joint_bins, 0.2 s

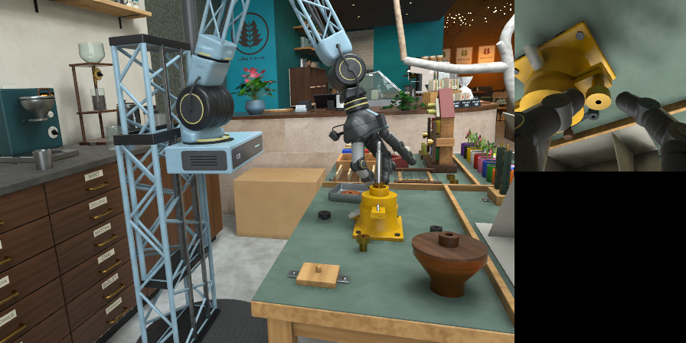R joints 16 18 4 136 -31 11 -38, 568 -124 109, 28 -13 -95, 54 84 4, 33, tips 0 -29 175, 30 124 158, 0 27 178, -30 124 157. Torso joints 480. Camera 544 -1109 349, -28 94 -21, 96 27 -6

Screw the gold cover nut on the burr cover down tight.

121 128 121 128 126 128 135 38 128 131 128 128 128 128 128 126 128 128 128 128 128
